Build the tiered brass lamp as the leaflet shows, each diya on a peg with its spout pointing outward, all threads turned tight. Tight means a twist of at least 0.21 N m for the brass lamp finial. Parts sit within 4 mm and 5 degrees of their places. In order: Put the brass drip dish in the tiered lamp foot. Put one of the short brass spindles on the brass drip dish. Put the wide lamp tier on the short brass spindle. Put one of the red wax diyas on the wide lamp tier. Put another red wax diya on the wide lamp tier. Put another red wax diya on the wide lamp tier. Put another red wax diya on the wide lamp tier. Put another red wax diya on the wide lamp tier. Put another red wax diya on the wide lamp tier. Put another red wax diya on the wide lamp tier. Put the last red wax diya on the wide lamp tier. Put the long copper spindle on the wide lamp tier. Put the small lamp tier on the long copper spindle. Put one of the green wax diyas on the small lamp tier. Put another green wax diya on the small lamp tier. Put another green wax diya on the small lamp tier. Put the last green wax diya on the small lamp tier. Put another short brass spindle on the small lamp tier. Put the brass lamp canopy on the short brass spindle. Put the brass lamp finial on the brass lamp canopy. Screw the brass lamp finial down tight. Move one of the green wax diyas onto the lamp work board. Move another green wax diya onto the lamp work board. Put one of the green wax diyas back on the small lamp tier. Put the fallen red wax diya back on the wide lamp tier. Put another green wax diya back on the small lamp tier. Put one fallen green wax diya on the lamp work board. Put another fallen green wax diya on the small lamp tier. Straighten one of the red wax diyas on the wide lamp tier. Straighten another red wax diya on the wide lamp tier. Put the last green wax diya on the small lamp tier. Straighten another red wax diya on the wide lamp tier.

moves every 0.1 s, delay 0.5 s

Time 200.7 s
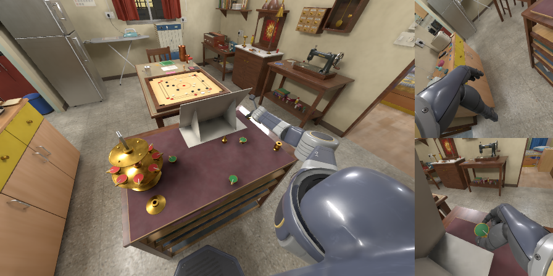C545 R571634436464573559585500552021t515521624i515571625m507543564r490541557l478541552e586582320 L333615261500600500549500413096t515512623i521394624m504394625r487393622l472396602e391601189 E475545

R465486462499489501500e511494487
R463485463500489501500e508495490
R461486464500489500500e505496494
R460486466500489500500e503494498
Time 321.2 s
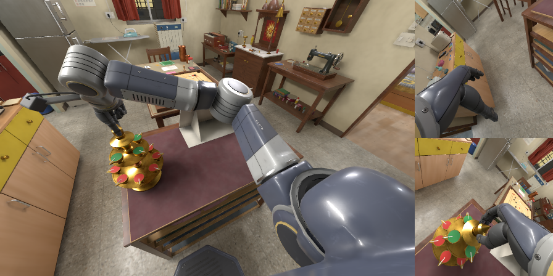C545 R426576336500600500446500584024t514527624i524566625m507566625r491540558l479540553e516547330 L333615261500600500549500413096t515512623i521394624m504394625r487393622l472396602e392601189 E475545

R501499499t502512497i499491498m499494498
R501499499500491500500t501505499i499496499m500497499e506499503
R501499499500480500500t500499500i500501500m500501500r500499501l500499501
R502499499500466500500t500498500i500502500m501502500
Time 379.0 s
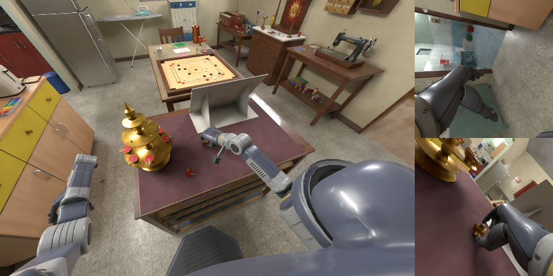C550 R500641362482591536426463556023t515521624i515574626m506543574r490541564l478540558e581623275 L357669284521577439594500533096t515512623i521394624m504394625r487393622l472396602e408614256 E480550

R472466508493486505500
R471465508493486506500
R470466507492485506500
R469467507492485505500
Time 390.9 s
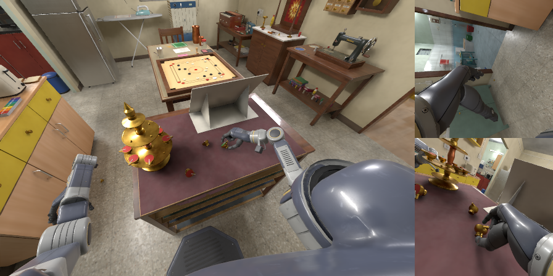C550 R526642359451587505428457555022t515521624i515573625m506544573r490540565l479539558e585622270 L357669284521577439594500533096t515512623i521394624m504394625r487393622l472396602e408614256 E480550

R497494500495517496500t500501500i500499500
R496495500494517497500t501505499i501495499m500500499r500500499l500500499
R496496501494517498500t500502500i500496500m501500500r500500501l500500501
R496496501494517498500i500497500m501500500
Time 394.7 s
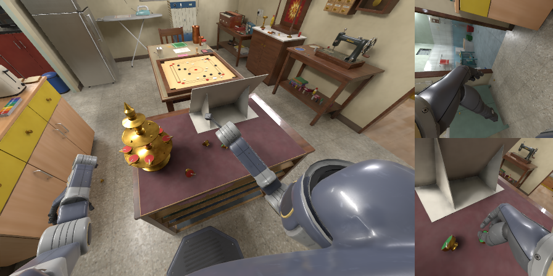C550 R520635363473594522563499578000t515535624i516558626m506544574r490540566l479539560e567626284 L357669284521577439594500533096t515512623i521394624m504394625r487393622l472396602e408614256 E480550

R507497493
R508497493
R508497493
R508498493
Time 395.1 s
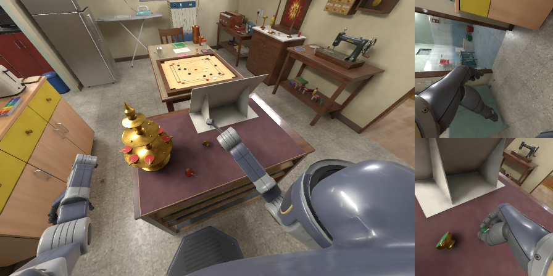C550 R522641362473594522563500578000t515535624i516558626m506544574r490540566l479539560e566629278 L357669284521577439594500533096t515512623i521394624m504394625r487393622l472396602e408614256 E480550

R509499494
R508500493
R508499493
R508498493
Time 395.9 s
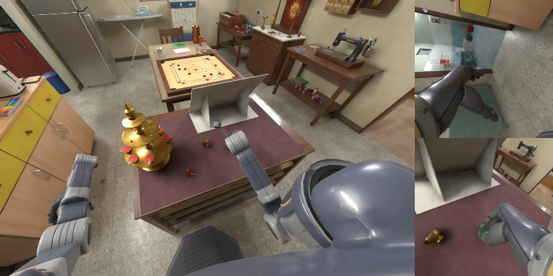C550 R528640357473594522563500578000t515535624i516558626m506544574r490540566l479539560e563631268 L357669284521577439594500533096t515512623i521394624m504394625r487393622l472396602e408614256 E480550

R507495494
R506491495
R504485497e523495517
R502481499
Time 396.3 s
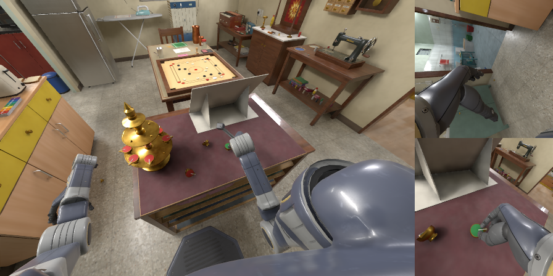C550 R532639354473594522563500578000t515535624i516558626m506544574r490540566l479539560e557633261 L357669284521577439594500533096t515512623i521394624m504394625r487393622l472396602e408614256 E480550

R501487499
R500495499
hold
hold
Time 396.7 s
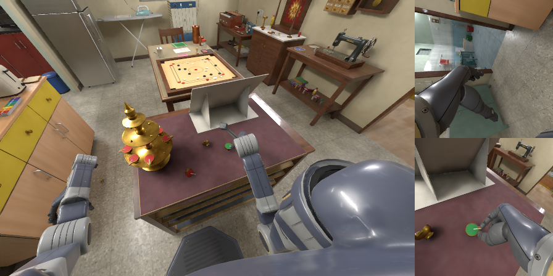C550 R534635352473594522563499578000t515535624i516558626m506544574r490540566l479539560e559633261 L357669284521577439594500533096t515512623i521394624m504394625r487393622l472396602e408614256 E480550

R500501500501496501500t500496501i499504500
R500502501502491503500t500487501i499513500
R499503502502486505500t500479500i499521500
R498503503503484506500t500482500i499519500
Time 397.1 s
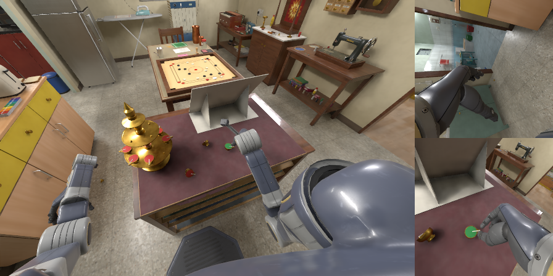C550 R534632352473594522563500578000t515535624i516558626m506544574r490540566l479539560e563632266 L357669284521577439594500533096t515512623i521394624m504394625r487393622l472396602e408614256 E480550

R498503504504483506500
R498503504504483506500
R498503505503483506500e501500499
R498504505502482506500
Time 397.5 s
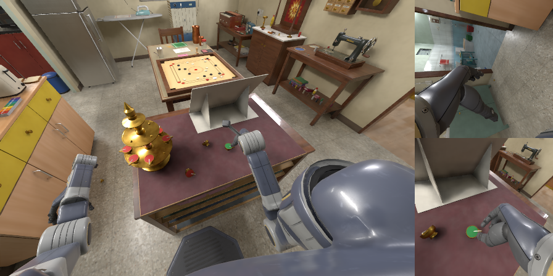C550 R533633353469593521556500583011t515528625i515565626m506544574r490540566l479539560e561632263 L357669284521577439594500533096t515512623i521394624m504394625r487393622l472396602e408614256 E480550

R498505504502482507500
R498507504501483507500
R498507503501487506500
R499507502500491504500
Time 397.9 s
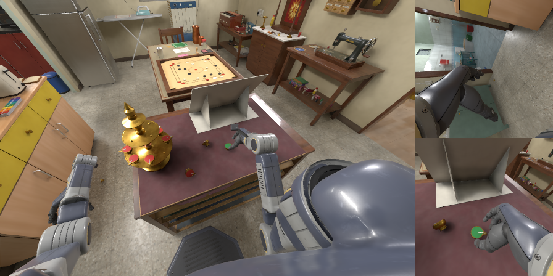C550 R531634355454588514529500596033t515514625i515581626m506544574r490540566l479539560e556633258 L357669284521577439594500533096t515512623i521394624m504394625r487393622l472396602e408614256 E480550

R499505501500495502500
hold
hold
R501499498
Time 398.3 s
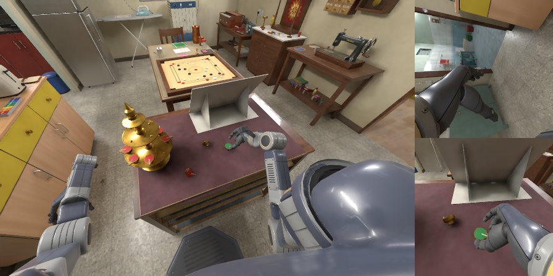C550 R530637357445583504507500600034t515514625i515581626m506544574r490540566l479539560e562632259 L357669284521577439594500533096t515512623i521394624m504394625r487393622l472396602e408614256 E480550

hold
hold
R499506499
R498512499
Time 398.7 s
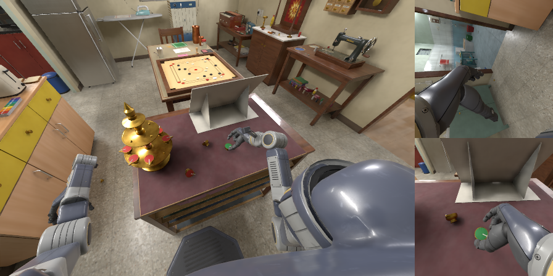C550 R529638357443582501501500600034t515514625i515581626m506544574r490540566l479539560e565631261 L357669284521577439594500533096t515512623i521394624m504394625r487393622l472396602e408614256 E480550

R499513499e484504496
R500512499
R500508498
hold
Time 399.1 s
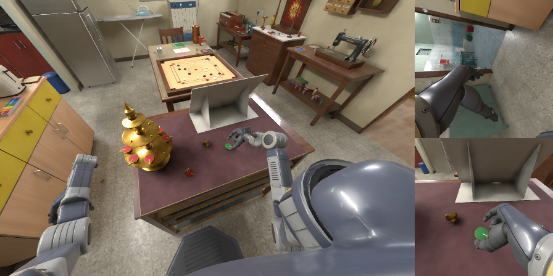C550 R529638357443582501501500600034t515514625i515581626m506544574r490540566l479539560e565631260 L357669284521577439594500533096t515512623i521394624m504394625r487393622l472396602e408614256 E480550

hold
Rt500506500i500496500
Ri500495500
Rt500506500i500495500
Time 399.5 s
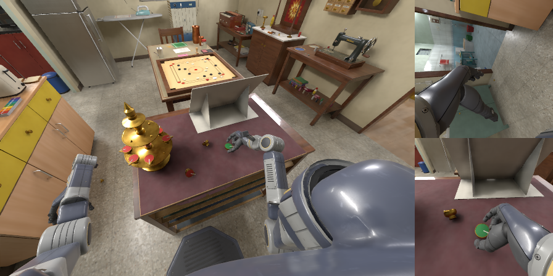C550 R529644357443582500501500600034t515514625i515581626m506544574r490540566l479539560e559633259 L357669284521577439594500533096t515512623i521394624m504394625r487393622l472396602e408614256 E480550

Rt500505500i500494500
Rt500505500i500494500
Rt500505500i500494500
Rt500501500i500498500
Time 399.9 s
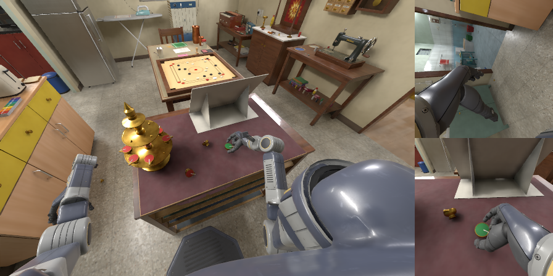C550 R529644357443582501501500600030t515516625i515579626m506544574r490540566l479539560e558633258 L357669284521577439594500533096t515512623i521394624m504394625r487393622l472396602e408614256 E480550

Rt501505499i501493499m500500499l500500499
Rt501510497i502489497m500500497r500500497l500500497
Rt501514497i502486497l501500497
Rm500500497
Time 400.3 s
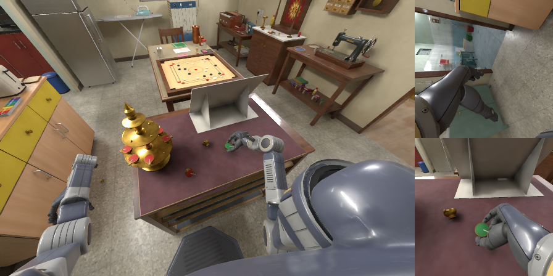C550 R529644357443582501501500600022t515521625i515573626m506543574r490540566l479539560e558633258 L357669284521577439594500533096t515512623i521394624m504394625r487393622l472396602e408614256 E480550

Rt501514497i501487497m500500497r500500497l501501497
Rm500500497
Rm500500497r500500497
Rm500500497r500500497l500500498
R500498500
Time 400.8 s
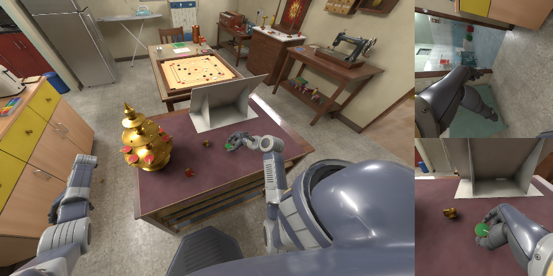C550 R529644357443582501501500600020t515522624i516571625m506544572r490540563l479539557e558633258 L357669284521577439594500533096t515512623i521394624m504394625r487393622l472396602e408614256 E480550

R500492500m500500497r500501497l500500498
R499485499500499500500
R494474500500496500500
R486466501500493500500m500501498r499501499l500501499
R475463503500488501500
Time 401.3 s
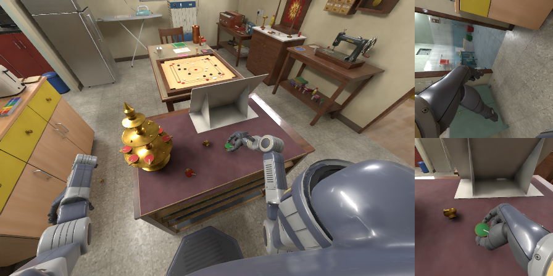C550 R529644357443582501501500600020t515522624i515571625m506544567r491540560l479540554e558633258 L357669284521577439594500533096t515512623i521394624m504394625r487393622l472396602e408614256 E480550

R466465505500484501500
R461469506501482500500r500501499l500501499
R460474505501482500500
R460477505500482501500e508474548
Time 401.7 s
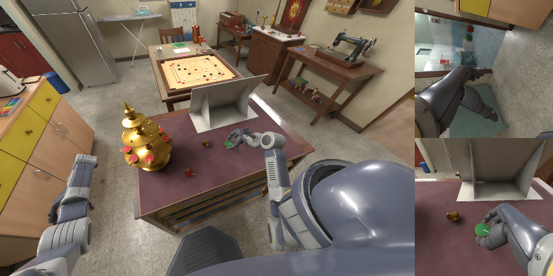C550 R528638357443582499498500600020t515522624i515571625m506544565r491541557l479540552e564632262 L357669284521577439594500533096t515512623i521394624m504394625r487393622l472396602e408614256 E480550

R460478505500481501500e502472548
R460478505500481500500
R460477505501482500500
R459477505501482501500
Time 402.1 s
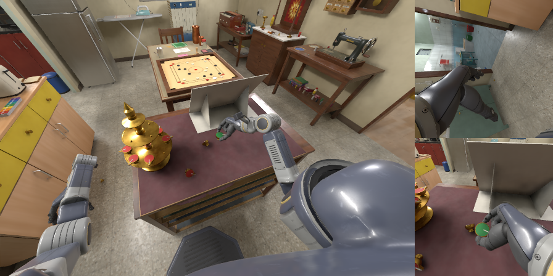C550 R514623359444582487476500597021t515522624i515571625m506545563r490542557l478541551e578623280 L357669284521577439594500533096t515512623i521394624m504394625r487393622l472396602e408614256 E480550

R459478505500482501500
R459478505500482500500
R460477505501482500500
R460477505501482501500
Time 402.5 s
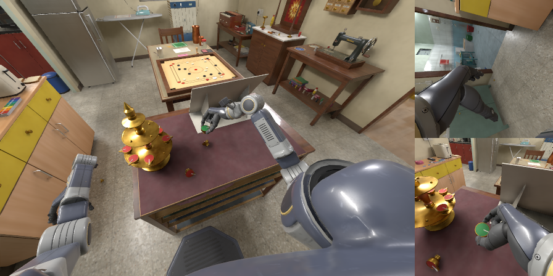C550 R496613361451582471450500587021t515522624i515571625m506545563r490542556l478542551e579611301 L357668284521577439594500533096t515512623i521394624m504394625r487393622l472396602e408614256 E480550

R460478505500482500500e457463526
R459478504500482500500e452459522
R459478503500482500500
R460481499500483500500
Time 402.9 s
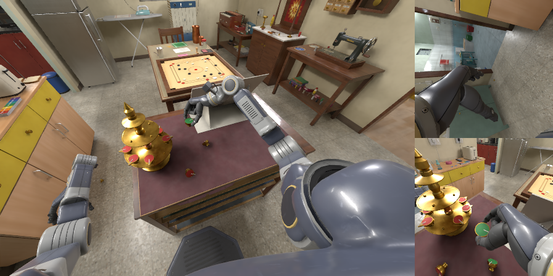C550 R479604363460582459428500569021t515522624i515571625m506545563r490542556l478542551e568598318 L357668284521577439594500533096t515512623i521394624m504394625r487393622l472396602e408614256 E480550

R463485493501485501500
R470493484501490501500
R478500478500495500500
R486505477500498500500
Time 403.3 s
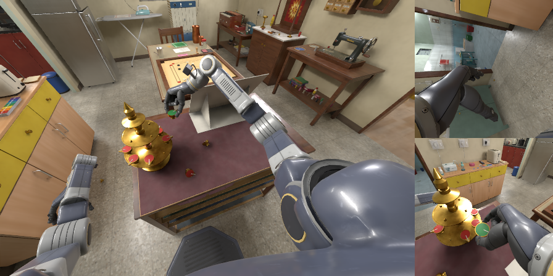C550 R461594365474582449411500546021t515522624i515571625m506545563r490542556l478542551e550583330 L357668284521577439594500533096t515512623i521394624m504394625r487393622l472396602e408614255 E480550

R492505480
R497503488
hold
R502500499
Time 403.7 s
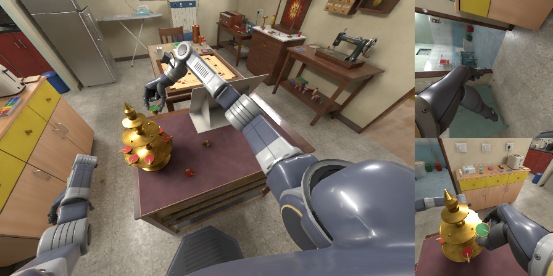C550 R446588362485582445403499525021t515522624i515571625m506545563r490542556l478542551e529569331 L357669284521577439594500533096t515512623i521394624m504394625r487393622l472396602e409614255 E480550

hold
R502500499
R502504498
R503509498500501500500
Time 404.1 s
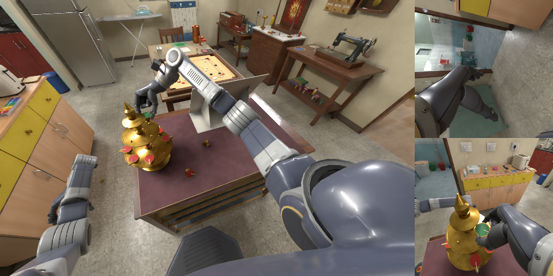C550 R440590354486582445403499523021t515522624i515571625m506545563r490542556l478542551e528574330 L357669284521577439594500533096t515512623i521394624m504394625r487393622l472396602e408614255 E480550

R503511499
R502510499t501510498i501490498r500501500
R501506499t500503500i500496500
Rt500499500i500501500r500499500
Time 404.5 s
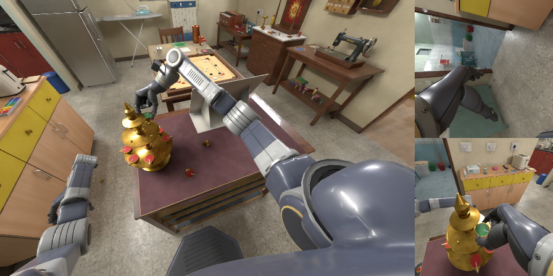C550 R440590354486582445403500524021t515522624i515571625m506545563r490542556l478542551e529574330 L357669284521577439594500533096t515512623i521394624m504394625r487393622l472396602e408614255 E480550

Rt500497500i500502500r500499500
Rt500497500i500503500
Rt500496500i500504500
Rt500494500i500506500m500499505r500499502l500498504
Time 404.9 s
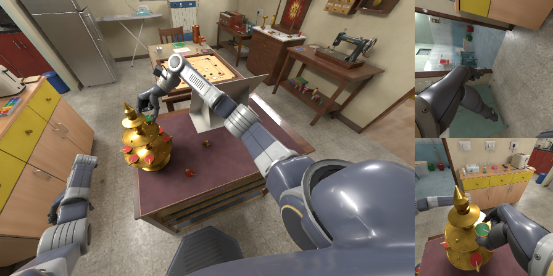C550 R441595354486582445403500524021t515523624i515572625m506545563r490542556l478542551e530578330 L357669284521577439594500533096t515512623i521394624m504394625r487393622l472396602e408614255 E480550

Ri500504500m500500506r500499506l500499503
Rm500500507l501498506
Rm500500506
Rm500499505r500500502l500500503
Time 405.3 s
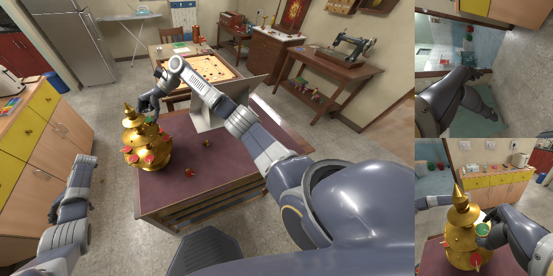C550 R441595354486582445403500524024t515520624i515574626m506545563r490542556l478542551e530578330 L357669284521577439594500533096t515512623i521394624m504394625r487393622l472396602e408614255 E480550

Rr500500502l500500502
Rm500500502l500500502
Rr500500502
Rr500500502
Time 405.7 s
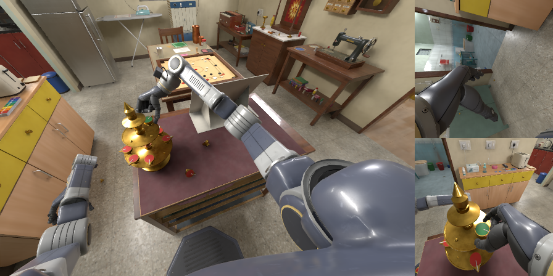C550 R441595354486582445403500524032t515515624i515579626m506544569r490541561l478540554e530578330 L357669284521577439594500533096t515512623i521394624m504394625r487393622l472396602e408614255 E480550

Rl500500501
Rr500500502
R502499499
hold
R502499499
hold
